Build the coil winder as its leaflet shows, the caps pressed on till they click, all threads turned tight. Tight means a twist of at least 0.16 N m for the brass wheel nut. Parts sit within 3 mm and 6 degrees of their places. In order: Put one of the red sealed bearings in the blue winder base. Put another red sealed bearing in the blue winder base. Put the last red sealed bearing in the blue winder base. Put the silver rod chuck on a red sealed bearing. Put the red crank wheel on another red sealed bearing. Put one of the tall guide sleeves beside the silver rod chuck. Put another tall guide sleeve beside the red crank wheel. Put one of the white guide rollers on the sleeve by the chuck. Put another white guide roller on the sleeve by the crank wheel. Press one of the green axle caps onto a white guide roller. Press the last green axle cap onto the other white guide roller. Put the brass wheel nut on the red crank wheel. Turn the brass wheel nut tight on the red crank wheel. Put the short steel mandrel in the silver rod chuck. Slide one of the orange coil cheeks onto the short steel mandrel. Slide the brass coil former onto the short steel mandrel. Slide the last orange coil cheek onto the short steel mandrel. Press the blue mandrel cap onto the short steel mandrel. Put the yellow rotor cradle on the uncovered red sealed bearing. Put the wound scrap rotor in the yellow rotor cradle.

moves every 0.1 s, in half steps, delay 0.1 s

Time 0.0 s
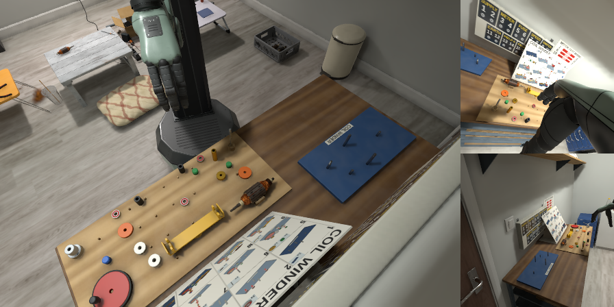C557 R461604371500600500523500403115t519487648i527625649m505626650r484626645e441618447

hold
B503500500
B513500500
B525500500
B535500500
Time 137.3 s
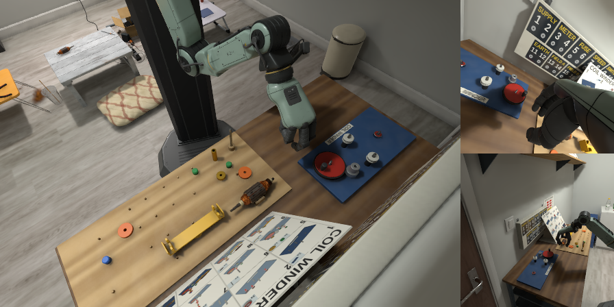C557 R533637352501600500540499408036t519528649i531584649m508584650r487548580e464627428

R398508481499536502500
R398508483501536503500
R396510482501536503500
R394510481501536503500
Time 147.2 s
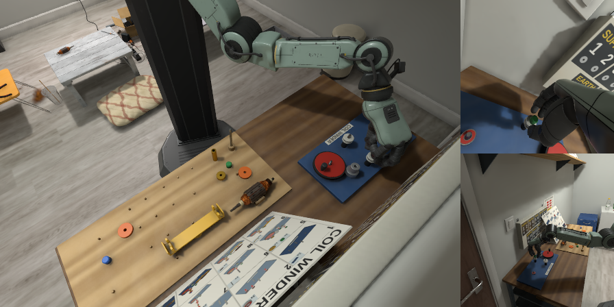C557 R593647344501600496537496407026t519534649i531578650m508580650r487550573e503605414

R436474501502496501500m500495500r500499503
R413482501502496501500
R398494500502496501500r500500501
R393500502502494501500
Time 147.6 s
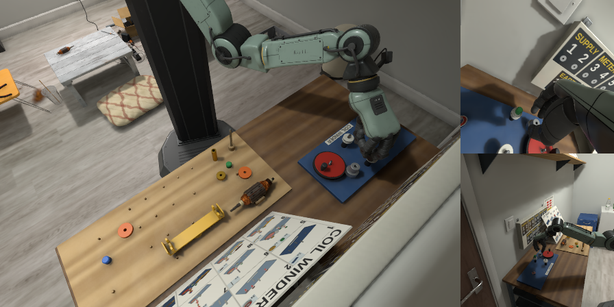C557 R579639344502600496539495408023t519535648i531577650m508578650r487548579e494612416

R391504502502494501500
R391506502503494504500
R391506502503492504500
R392506500504492502500
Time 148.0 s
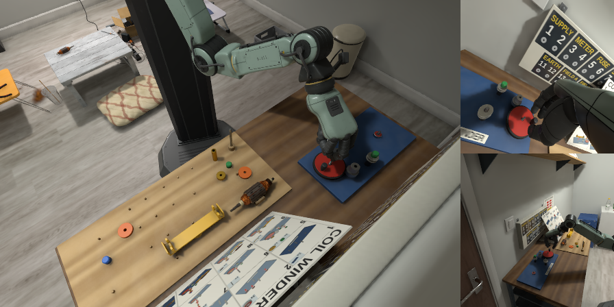C557 R556639344502600496543496410023t519535648i531577650m508577650r487549580e477621420

R391506502504494502500
R391506502503494504500
R391506502501492503500
R391506502501492503500
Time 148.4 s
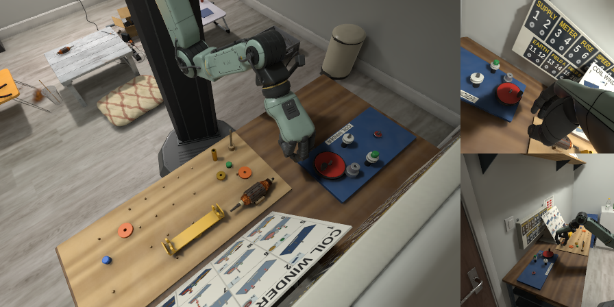C557 R531640345501600498548498412023t519535648i531577650m508577650r487549580e463627426

R391508502503494504500
R394510501504496502500
R398512501502496501500
R407518500501496503500
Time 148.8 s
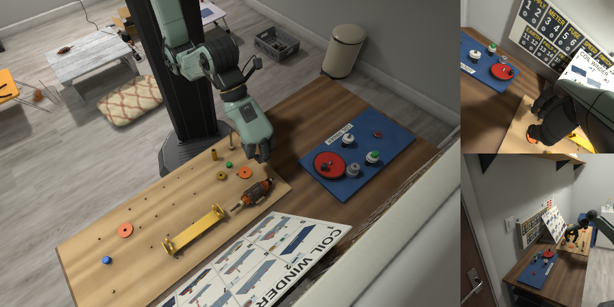C557 R507642346501600499553499415023t519535648i531577650m508577650r487549580e451630433

R428526502501496503500
R455530501
R478526501
hold
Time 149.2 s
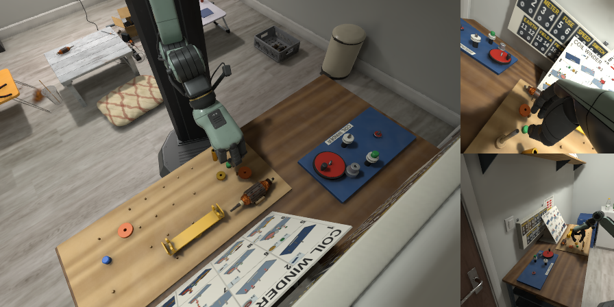C557 R491647346501600500555499417023t519535648i531577650m508577650r487549580e446631440

hold
R500500500
hold
R500512500
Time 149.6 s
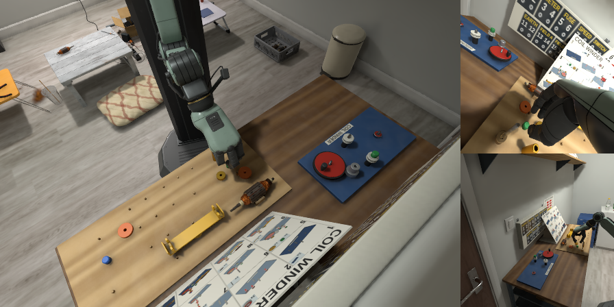C557 R490648346500600500555500416023t519535648i531577650m508577650r487549580e446631441

R500532500
R500542500
R500538500
R500530500500500500500
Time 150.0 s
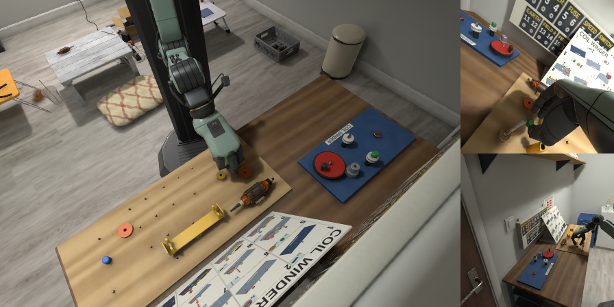C557 R490654346500600500555500416023t519535648i531577650m508577650r487549580e445631443

R499524502
R499514502
R500506500
hold
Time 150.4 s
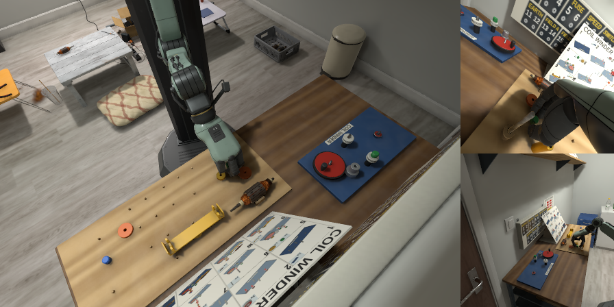C557 R490660346500600500555500416023t519535648i531577650m508577650r487549580e444631445

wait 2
Rt500503500i500497500m500497500
Rt500504500i500495500m500495500
Rt500504500i500495500m500495500
Rt500504500i500495500m500495500
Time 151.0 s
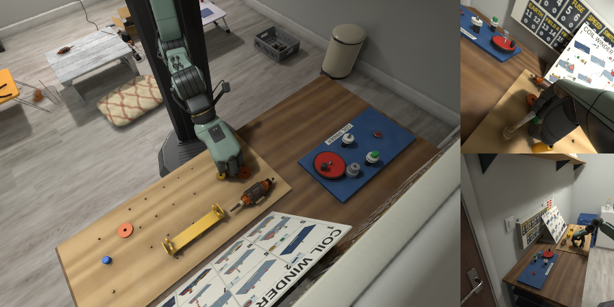C557 R490660346500600500555500416018t519537648i531575650m508575650r487549580e444631446

Rt500504500i500495500m500495500
Rt500504500i500495500m500495500
Rt500501500i499499500m500499500
Rt501509497i499496498m500496497r500500499
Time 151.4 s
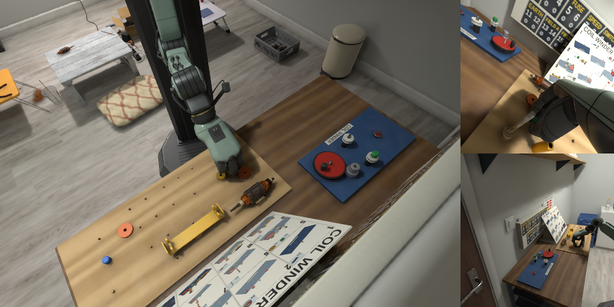C557 R490660346500600500555500416011t519540649i531570650m508570650r487549580e444631446

Rt502518494i498492497m500492496r500500496
Rt503524491i498489496m499489495
R500492500r500500496
R500476500i498488496m499488495r500500497
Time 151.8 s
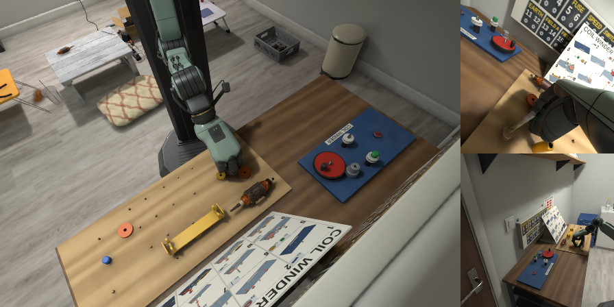C557 R490660346500600500555500416007t520542648i531569650m508569650r487549576e444631446

R504458502r500500497
R508442502500498500500t502521492r500501497
R525432503500496500500
R549428508500496500500t502522492r500501497
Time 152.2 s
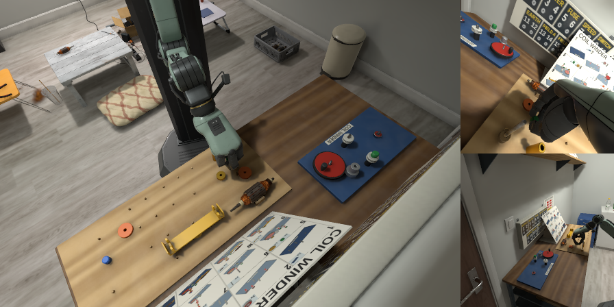C557 R491651346500600500555500417006t520543648i531568650m508569650r487549572e445631442

R570438511500496500500
R586454514500494500500r500501497
R594470516500492500500
R597484515501492498500
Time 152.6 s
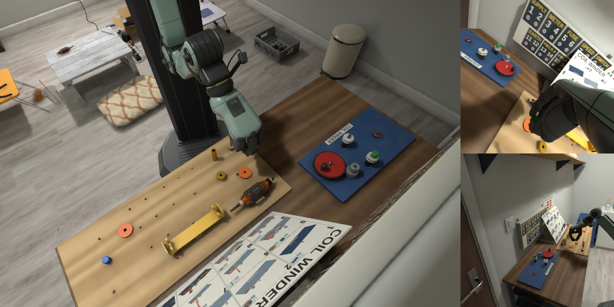C557 R506638349500600499558499419006t520543648i532568650m508568650r487550569e451630433

R599490516501494498500
R601490517499494497500
R601490517499492497500
R598490517499492497500
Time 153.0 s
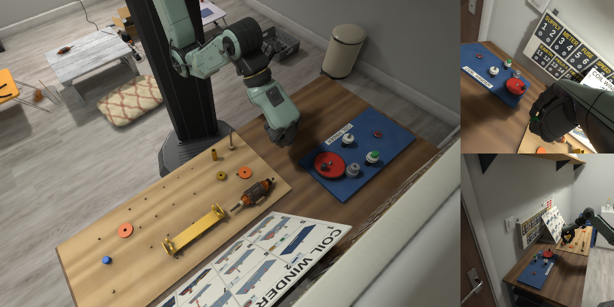C557 R528635352500600499562499422006t520543648i532568650m508568650r487551568e461627427

R598490517499494497500
R601490517499494497500
R601492517499492497500
R599494516499492497500
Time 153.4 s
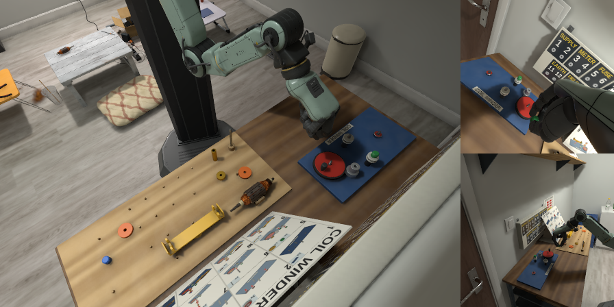C557 R551632356501600499566498425006t520543648i532568650m508568650r487551568e472623423

R596502517499494497500
R592516515499496497500
R576530512497496496500
R549540508
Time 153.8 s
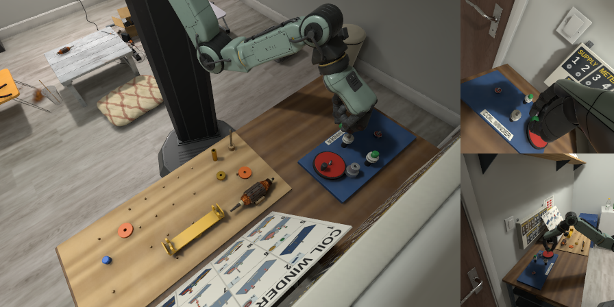C557 R572633359501600498570498428006t520543648i532568650m508568650r487551568e485618420

R523540502499498497500
R506534501
R500524500
Rt501521492i497488495r500501499
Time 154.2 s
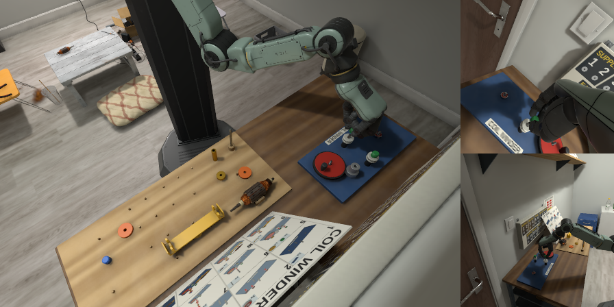C557 R580642361502600498571497430006t520543648i532568650m508568650r487551568e486618421

R498504499
hold
hold
hold
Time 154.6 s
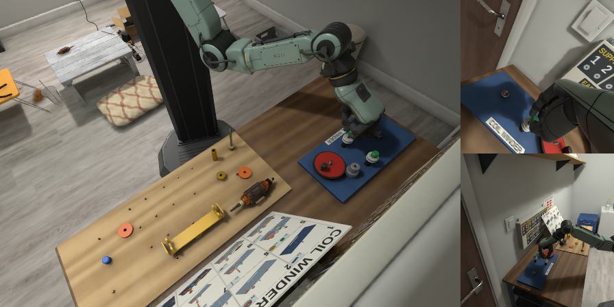C557 R580643361502600497571496430006t519543648i531568650m508568650r487552567e485618422

R500500500
R502502501
R502506501
R500508500
R500510500
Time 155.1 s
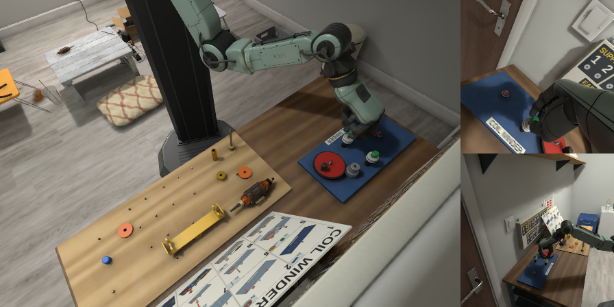C557 R580644361502600497571496430006t519543648i531568650m508568650r487552567e485618422

R500510500
R499508502
R499510502
R500510500
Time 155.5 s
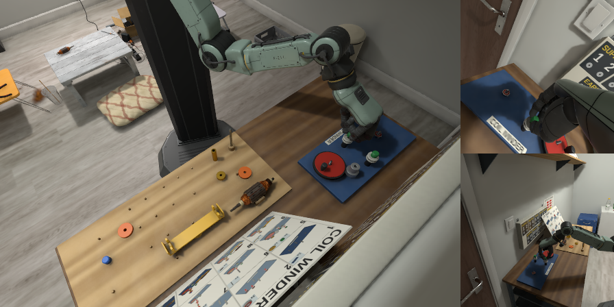C557 R580646361502600497571496430006t519543648i531568650m508569650r487552567e485619422

R500510500
R500510500
R500514500
R500516500
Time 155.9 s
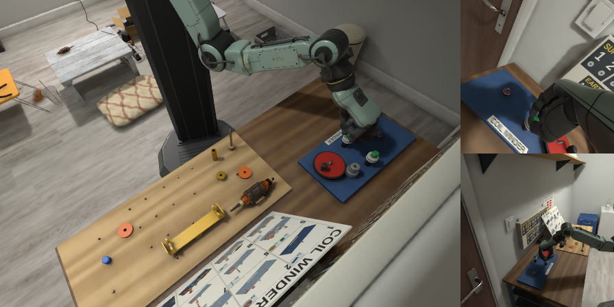C557 R580647361503600497571496430006t518543648i531567649m508568650r487552567e484619423

R500516500
Rt504522493
hold
hold
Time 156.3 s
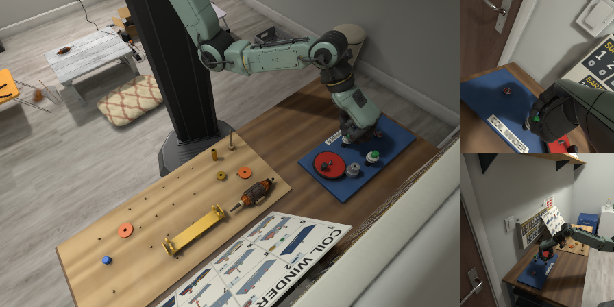C557 R580648361503600497571496430005t518543648i531566649m508568649r487552567e484619423

hold
R500510500t502511497i499495499m500495498
R500508500t500500499i500499500m500499500
Rt500499500i500501500m500501500
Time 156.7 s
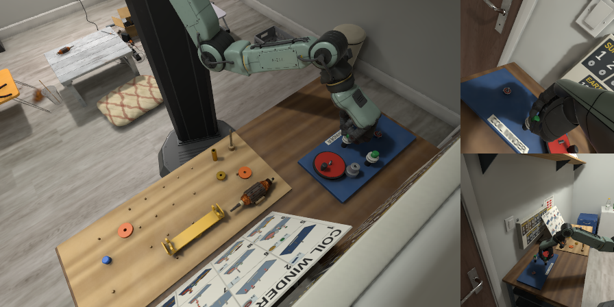C557 R580648361503600497571496430005t518543648i531567649m508568649r487552567e484619423

hold
Rt500501500i500502500m500501500
Rt500500499i500502500m500502500
Rt500496499i500507500m500506500r500500501
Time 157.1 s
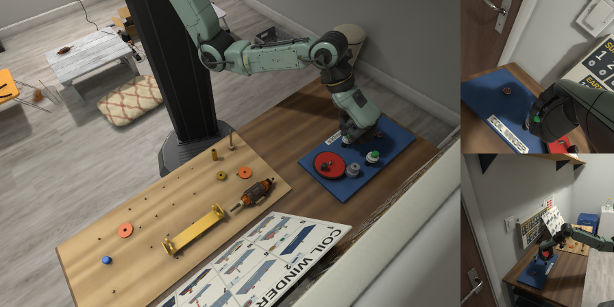C557 R580648361503600497571496430009t518540648i531568649m507569649r487552567e484619423

R500504500t501494500i500510501m500509501r500498506
R500494500i500511501m501509501
R500480500t501498501i499504501m501508502r500499506
R500472500498500499500i499500501m501502501r500499506
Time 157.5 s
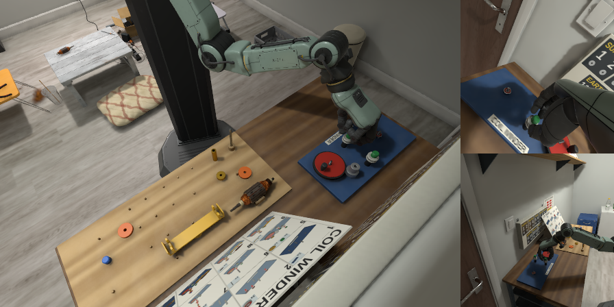C557 R580647361503600497571496430024t519535648i531578650m508578649r487550573e484619423

R500472500i500498500m500498500r500499506
R500482500t500501500r500499504
hold
hold
